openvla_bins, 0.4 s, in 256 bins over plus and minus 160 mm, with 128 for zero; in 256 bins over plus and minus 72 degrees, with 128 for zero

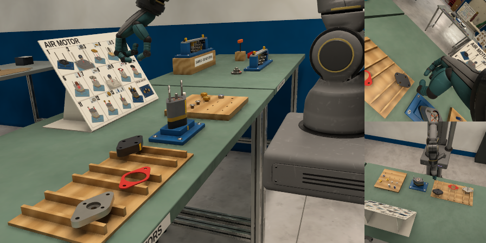R -104 -131 771, 17 98 9, -92 12 36, 6, tips 14 26 91, 15 53 92, 6 37 62. Base. Camera 306, -5 -96 -29

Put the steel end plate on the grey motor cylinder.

105 158 46 137 131 125 18 128 128 128 128 128 128 128 128 128 128 128 128
